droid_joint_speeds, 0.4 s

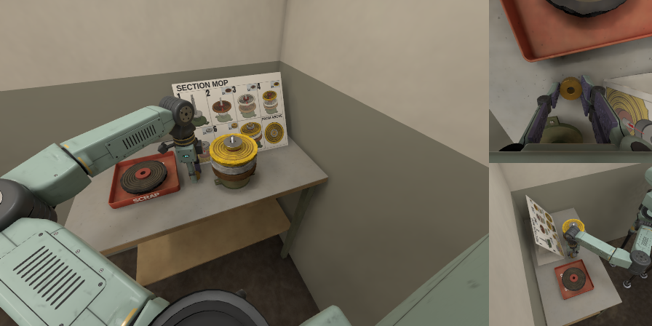R joints -44 103 87 103 77 90 -132, 716 -75 839, 0 0 -100, 96 -29 0, 36. Torso joints 580. Camera 230 -37 1315, 66 -32 -68, -44 -90 0

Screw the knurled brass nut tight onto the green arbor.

[0.00, 0.00, 0.00, 0.00, 0.00, 0.00, 0.00, 0.76, 0.000]
